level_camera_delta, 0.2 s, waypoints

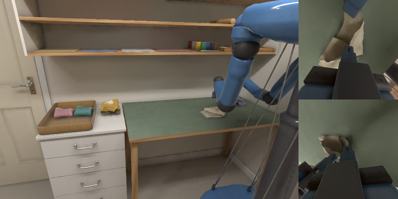R 669 522 1362, -38 92 -4, 90 38 19, 2. L 595 541 1299, 24 96 14, 57 -2 -82, 2. Base. Camera 620, 1 36 93, 100 -2 0

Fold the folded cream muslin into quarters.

R487493496502500500501 L489494491502487494498 B500500500
